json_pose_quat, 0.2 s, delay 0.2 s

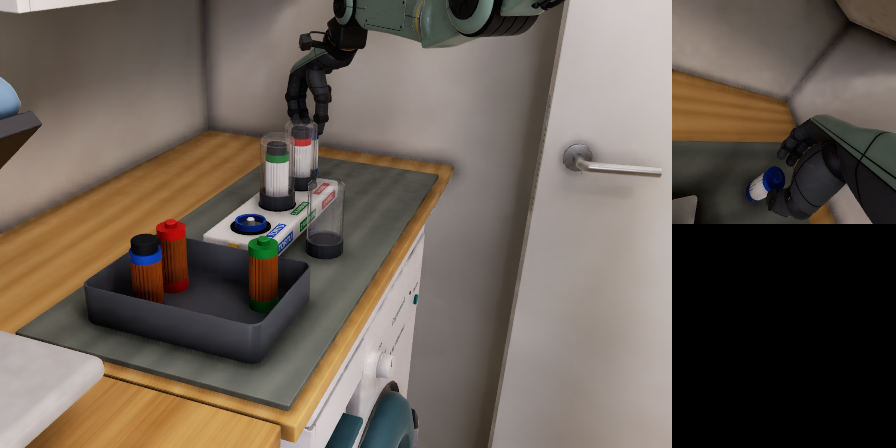R 843 -257 121, 0 0 -100, 95 -30 0, 48, tips 19 22 149, 31 90 150, 8 90 150, -13 48 79. Camera -35 692 474, 59 -70 -41, -75 -66 4
{"arm": {"position": [0.843, -0.257, 0.121], "rotation": [0.000, -0.805, -0.593, -0.001], "gripper": 0.048, "thumb": [0.019, 0.022, 0.149], "index": [0.031, 0.090, 0.150], "middle": [0.008, 0.090, 0.150], "ring": [-0.013, 0.048, 0.079]}}

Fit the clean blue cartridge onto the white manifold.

{"arm": {"position": [0.843, -0.257, 0.084], "index": [0.031, 0.089, 0.150], "ring": [-0.013, 0.049, 0.079]}}
